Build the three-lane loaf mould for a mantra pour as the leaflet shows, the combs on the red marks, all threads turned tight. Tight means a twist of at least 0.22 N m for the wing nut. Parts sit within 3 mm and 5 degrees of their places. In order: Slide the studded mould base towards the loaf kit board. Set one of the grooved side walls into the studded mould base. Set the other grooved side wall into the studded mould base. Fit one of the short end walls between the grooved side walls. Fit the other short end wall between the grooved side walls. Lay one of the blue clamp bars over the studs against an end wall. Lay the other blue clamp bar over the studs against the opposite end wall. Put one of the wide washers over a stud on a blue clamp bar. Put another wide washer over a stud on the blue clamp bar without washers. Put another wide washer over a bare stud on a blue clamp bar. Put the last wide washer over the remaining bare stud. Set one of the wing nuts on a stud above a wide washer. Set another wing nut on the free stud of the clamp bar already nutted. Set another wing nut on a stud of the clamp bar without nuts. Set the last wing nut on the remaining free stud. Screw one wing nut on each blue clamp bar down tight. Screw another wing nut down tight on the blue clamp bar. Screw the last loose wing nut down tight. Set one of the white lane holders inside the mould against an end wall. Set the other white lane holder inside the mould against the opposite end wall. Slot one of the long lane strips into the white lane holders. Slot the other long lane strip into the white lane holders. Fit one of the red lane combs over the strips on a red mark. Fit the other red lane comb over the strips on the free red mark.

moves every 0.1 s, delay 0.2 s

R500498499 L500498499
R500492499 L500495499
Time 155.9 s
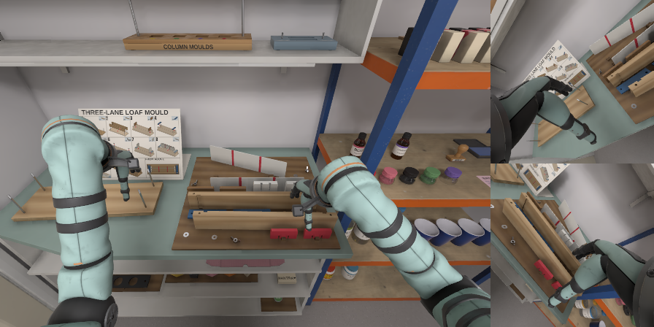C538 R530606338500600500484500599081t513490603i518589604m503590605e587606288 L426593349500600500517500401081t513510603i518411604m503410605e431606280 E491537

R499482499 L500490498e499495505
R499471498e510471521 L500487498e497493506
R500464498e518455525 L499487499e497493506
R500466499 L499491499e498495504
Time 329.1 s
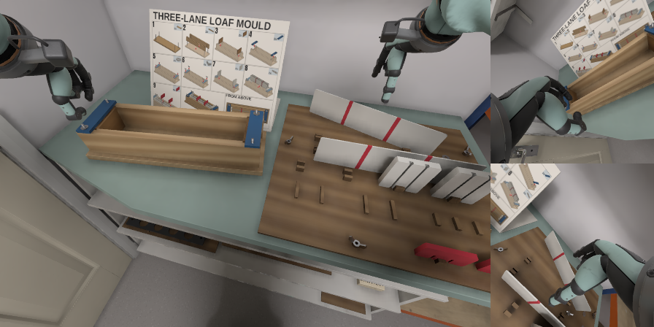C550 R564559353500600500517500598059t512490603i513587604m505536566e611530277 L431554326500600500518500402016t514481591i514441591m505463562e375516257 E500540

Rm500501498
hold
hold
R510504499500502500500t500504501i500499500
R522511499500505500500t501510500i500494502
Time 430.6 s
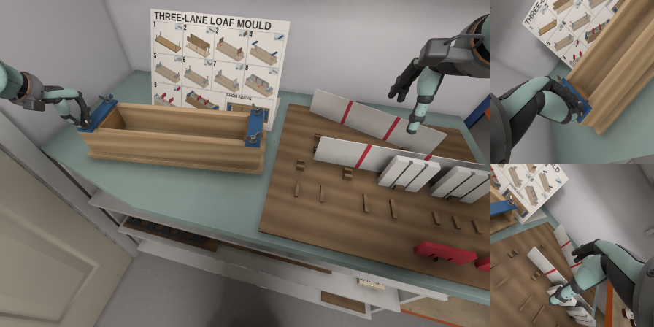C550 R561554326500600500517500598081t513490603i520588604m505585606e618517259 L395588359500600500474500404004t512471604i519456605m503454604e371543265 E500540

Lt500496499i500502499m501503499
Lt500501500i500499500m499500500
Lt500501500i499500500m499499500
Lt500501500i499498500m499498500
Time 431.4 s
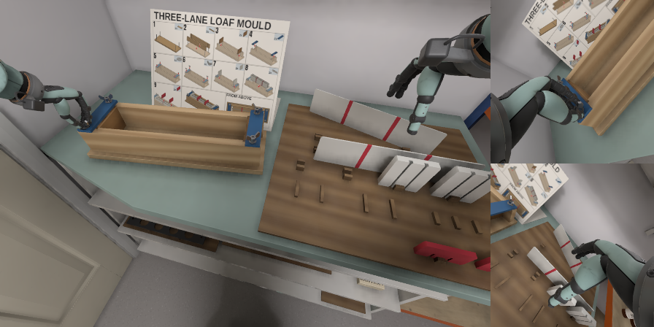C550 R561554326500600500517500598081t512490603i520589604m505589605e618517259 L395588359500600500474500404010t512474605i519452605m502451605e371543265 E500540

Lt500505499i500492500
Lt500501500i500498501m502498500
Lm501499500
L501497499
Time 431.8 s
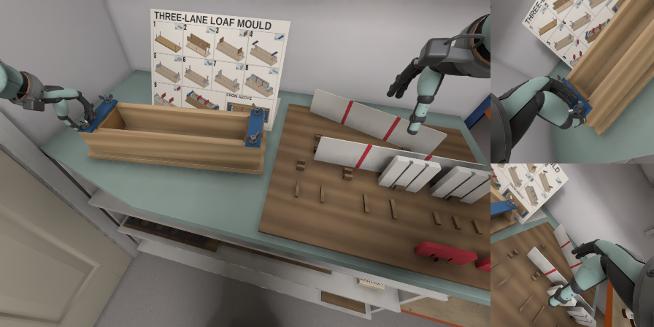C550 R561554326500600500517500598081t512490603i520589604m505589605e618517259 L395588359500600500474500403030t512482604i520439605m504440605e371543265 E500540

L501491499
L501484498
L500477498
L500474499
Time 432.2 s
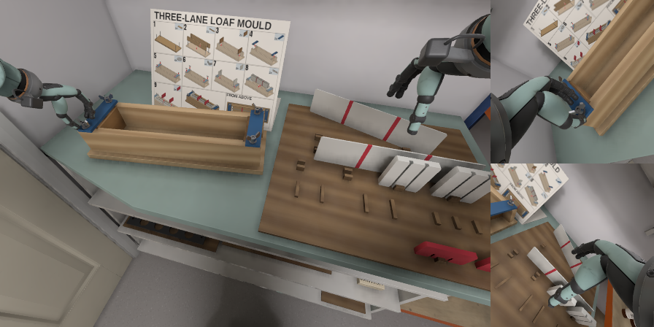C550 R561554326500600500517500598081t512490603i520589604m505589605e618517259 L395585358500600500474500403030t512482604i520439606m505440605e371542265 E500540

L501478499
L501484499
L501491499
hold
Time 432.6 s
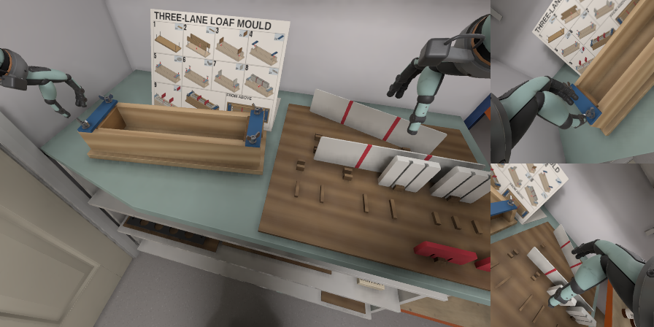C550 R561554326500600500517500598081t512490603i520589604m505589605e618517259 L395577358500600500474500403030t512482604i520439606m505440605e371540265 E500540

hold
hold
B501500502
B508501512
B519503529
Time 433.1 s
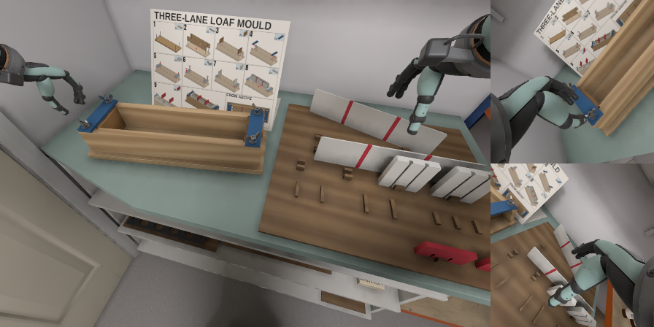C550 R561554326500600500517500598081t512490603i520589604m505589605e618517259 L395575358500600500474500403030t512482604i520439606m505440605e372539265 E500540

B530506545
B537507555
B539507558
L498499500 B536507554
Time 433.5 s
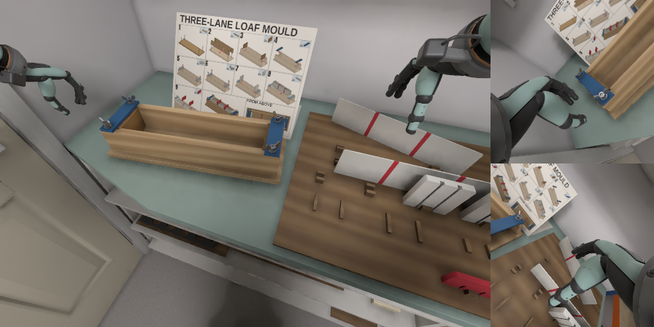C549 R561554327499600500517500598081t512490603i520589604m505589605e618518256 L395575359499600500474500404030t512482604i520439606m505440605e373540268 E500540

B528506542
B516503525
hold
hold
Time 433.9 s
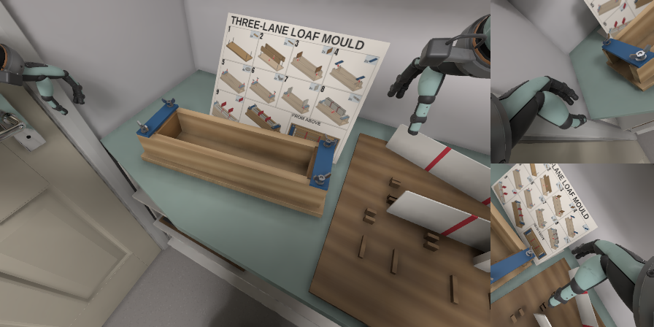C550 R561554325500600499518501598081t512490603i520589604m505589605e619517256 L395576357500600499474499404030t512482604i520439606m505440605e372538262 E500540

hold
hold
hold
hold
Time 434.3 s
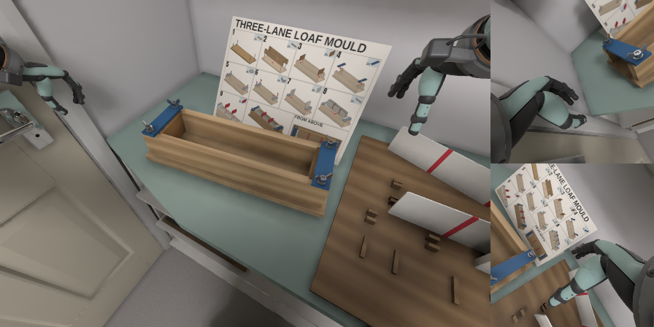C549 R561554326500600500517500598081t512490603i520589604m505589605e618517260 L395575359500600500474500403030t512482604i520439606m505440605e371539266 E500540

hold
hold
hold
hold
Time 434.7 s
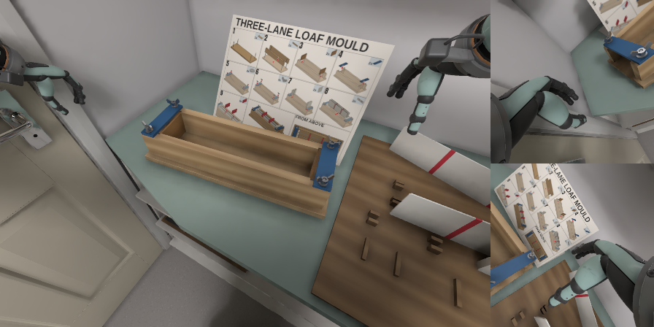C550 R561554326500600500517500598081t512490603i520589604m505589605e618517258 L395576358500600500474500403030t512482604i520439606m505440605e372539265 E500540

hold
hold
hold
hold
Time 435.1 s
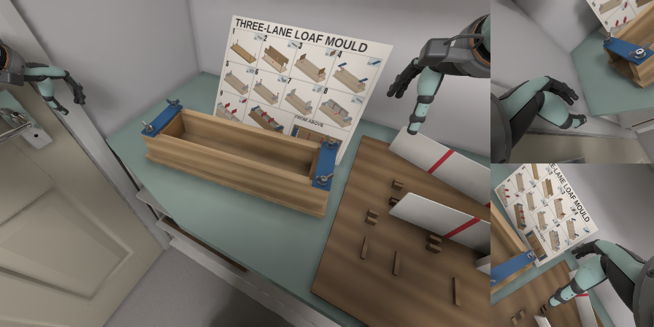C550 R561554326500600500517500598081t512490603i520589604m505589605e618517259 L395575359500600500474500403030t512482604i520439606m505440605e372539265 E500540

hold
R494505496t500508501i500492501m500496500 L511499498500503500500t500496500i500505500m500504500
R487513494t500514501i500486501m500490500 L523500497500507500500t500495500i500506500m500505500
R479521491500501500500t500515501i500485501m500488500 L535500496500512500500t500495500i500506500m500505500
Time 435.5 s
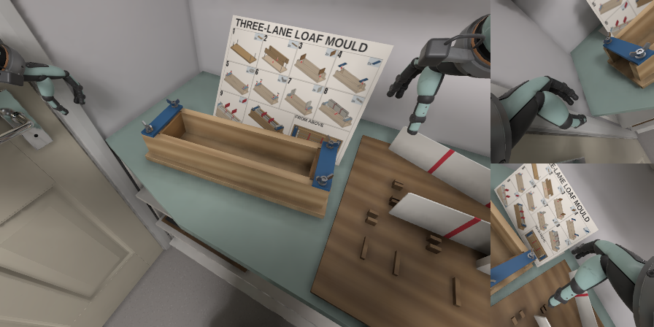C550 R560555325500600500517500598081t513491604i520588604m505589605e618517259 L397576358500600500472500404029t512481604i520440606m505440605e372539266 E500540

R473526488t500512500i500487500m500488500 L544501495500515500500t500499500i500502500m500501500
R468531486500501500500t500512500i500487500m500488500 L552502495500517500500t501495499i500504499m500503499
R465534485500502500500t500513500i500488500m500488500 L556501494500518499500t500499500i500501500m500501500
R468531486t500513500i500488500m500488500 L552501495501517499500t501496499i500503499m500502499
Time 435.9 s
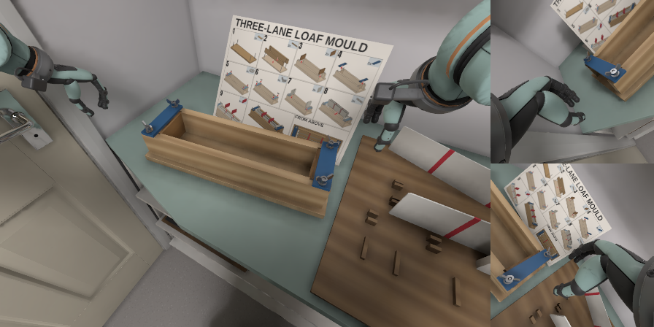C550 R548567321500600500519500598052t513507605i520570605m505574605e613518268 L415577357499600500452499412020t512477604i520446606m505444605e374541270 E500540

R473525488t500511500i500489500m500488500 L543502495501515499500t501491498i499505499m500505499
R480518491t500509500i500495500m500488500 L528506496500510500500t500500501i500499500m501500500
R487512493500501501500t500503500i500495500m500495500 L515509497500505500500t500502501
R494505496t500503500m500495500 L506506498t499505501m500498501
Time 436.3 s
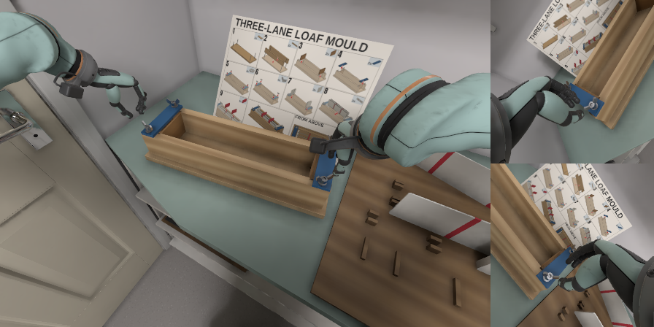C550 R536579316500600500520500598024t513521605i520557605m505559605e604519280 L434579355500600500434500425009t513471603i519450605m505448604e379544277 E500540

Rt500502499m500499499
Rt501507498i499496499m500497499
Rt500501500i500499500m500499500
Rt500503500i500498500m500498500
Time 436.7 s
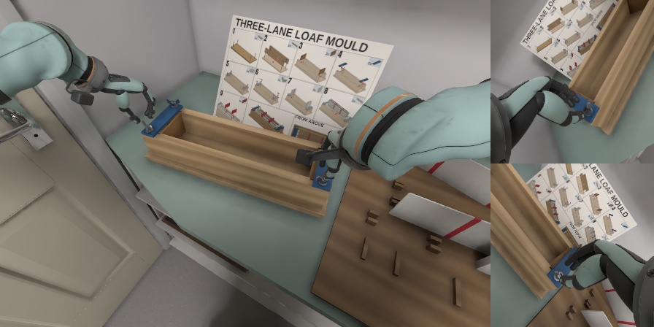C550 R535581315500600500521500598017t513525604i520553605m505555605e602520282 L435581355500600500433500426017t513476604i520446605m505446605e379546277 E500540

Rt500498501i500502501m500500501
R500500499 L501499499
R500505499 L501505499
R500511499t500499500 L500511499499500500500
R500512499 L500512499
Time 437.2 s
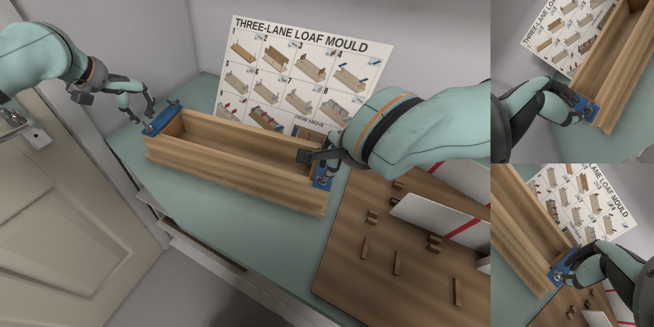C550 R534581315500600500521500598016t513526604i520554606m505555605e602520282 L435581355500600500433500426017t513476604i520446605m505446605e379546277 E500540

R501509499500499499500 L500509499
R501504498 L501504499
hold
L500498498
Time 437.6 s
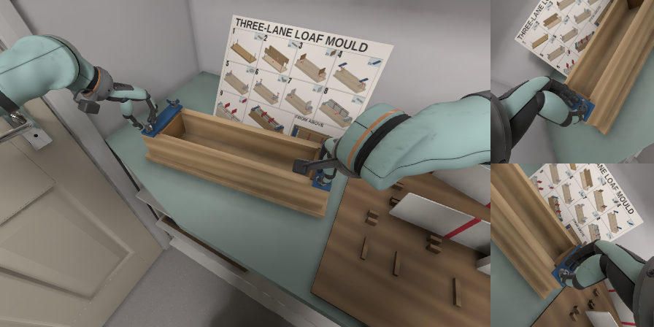C550 R535586315501600500520500598017t513525604i520554606m505555605e602523284 L435586355500600499433500426017t513476604i520446605m505446605e380548277 E500540

hold
hold
hold
R500499500
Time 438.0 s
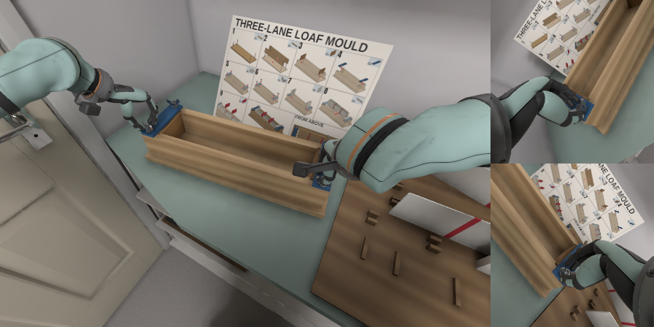C550 R535587315501600500520500598017t513525604i520554606m505555605e602523284 L435587355500600499433500426017t513476604i520446605m505446605e379548277 E500540

hold
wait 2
R501499500500524501500 L501498500500519500500
R501499501500545501500e454469519 L501498500501537500500
R498499500500541499500e441446508 L500500500501535499500
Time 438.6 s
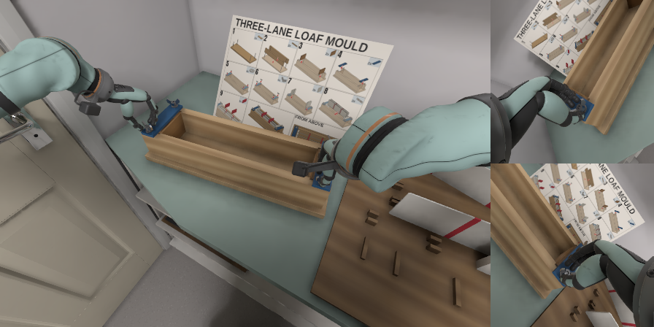C550 R535587315500600500525500597017t513525604i520554606m505555605e601523284 L435586355500600499430499428017t513476604i520446605m505446605e379548278 E500540

R498498499500531499500e430428489 L500500500500526500500
R501496499501527499500e427433479 L501498498500521500500
R503495499501526499500m500498499e433452478 L502497497501520500500
R503496499501527500500m500497499e441473483 L503498498501526501500
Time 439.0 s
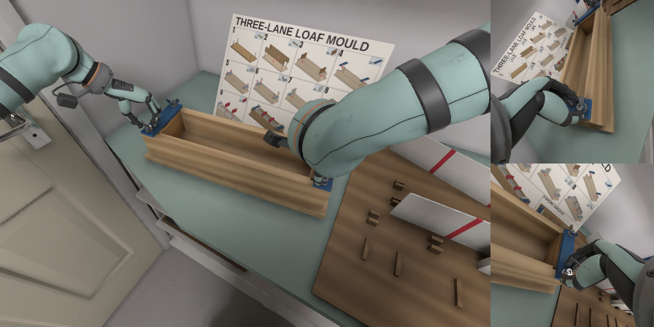C550 R535587315500600500577500564019t512524604i520554606m505556606e570494283 L436587355501600500404501473017t513476604i520446605m505446605e386553284 E500540

R503497500501531500500e447486487 L503498499500537501500
R502496500500526500500m500496499e462494492 L503498499500540501500
R501494499500512500500e484498496 L502498499500534501500
R501492498500489500500m500497499 L502496498500523501500e531497517
